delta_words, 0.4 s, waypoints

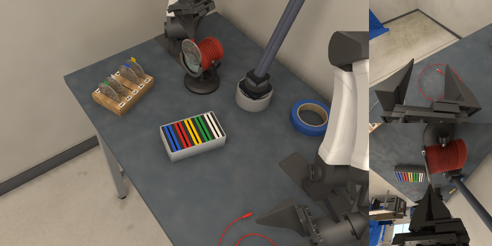R 20 546 693, 33 87 -36, 74 0 68, 0. L 155 619 208, -89 41 -18, -3 35 94, 75. Camera 1563, 1 80 60, 100 -1 0

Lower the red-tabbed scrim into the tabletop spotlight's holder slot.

R down 24 tipaway 1
